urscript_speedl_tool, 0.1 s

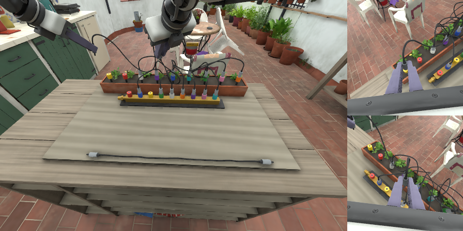R -50 187 505, -29 71 64, 86 -10 51, 14. L -324 184 552, 28 71 64, 86 11 -50, 13. Base. Head 0 46. Camera 433, 0 72 70, 100 0 0

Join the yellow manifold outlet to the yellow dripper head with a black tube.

speedl(in_tool([-0.103, -0.137, 0.143, -0.01, 0.46, 0.35]), a=5) # right
rq_move(255) # right
speedl(in_tool([-0.038, -0.034, 0.153, 0.12, 0.48, -0.47]), a=5) # left
rq_move(255) # left
set_base([0.000, 0.000, 0.00])
set_head([0.00, 0.00])
